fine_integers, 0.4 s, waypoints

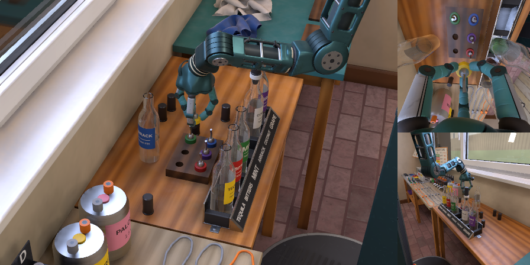R 413 187 187, 1 0 -100, -97 25 -1, 25, tips 0 -20 151, 18 11 152, -18 10 151. Base. Camera -208 1405 1174, 36 -71 -60, -88 -46 3
41330,18725,18720,-19145,24827,-105,2499,0,-2050,15102,1838,1061,15170,-1790,1033,15147,0,0,0

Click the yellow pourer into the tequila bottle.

34966,23818,24235,-20353,23871,78,1038,0,435,13607,-1473,-787,12736,1396,-859,12851,-5,0,4
